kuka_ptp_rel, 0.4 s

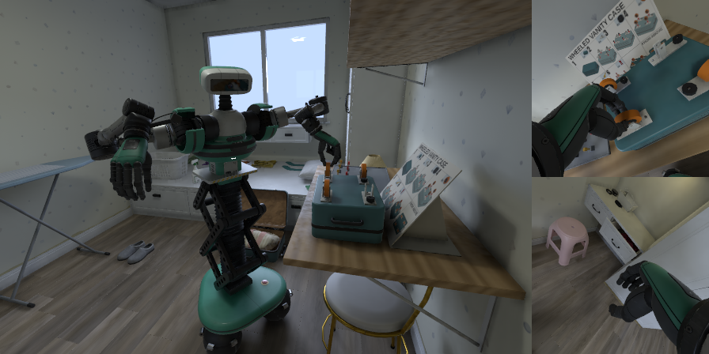R joints 133 98 -108 115 -115 87 -131, 423 -490 1116, 1 1 -100, 82 -57 0, 42, tips 15 18 125, 21 75 125, 4 76 125, -12 76 122, -28 78 109. L joints 117 54 -105 122 67 -93 101, 472 203 1063, 0 -1 -100, -81 -58 1, 11, tips 14 -32 124, 23 -58 125, 6 -59 125, -10 -43 56, -22 -42 51. Torso joints 288. Base. Camera 1103 -626 1336, -75 59 -30, 63 78 -4

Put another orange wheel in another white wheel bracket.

R: GRIP(42.1)
L: PTP_REL {A1 -1.07, A2 0.06, A3 -0.55, A4 0.31, A5 -1.24, A6 0.64, A7 0.74}
L: GRIP(0.0)
